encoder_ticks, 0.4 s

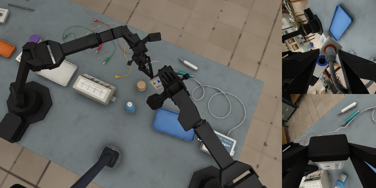R joints 56 3 91 -20 53 -90, 380 -100 242, 54 30 -79, -30 -81 -51, 58. L joints 41 34 62 60 74 -22, 372 -26 208, -37 -78 -51, 57 24 -78, 34. Camera 45 -130 1106, 25 12 -96, 43 -90 0
2682,2082,3086,1815,2649,1028,58,2515,2431,2758,2728,2886,1802,34

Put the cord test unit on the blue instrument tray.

2682,2082,3086,1816,2651,1033,47,2468,2375,2800,2728,2927,1785,34
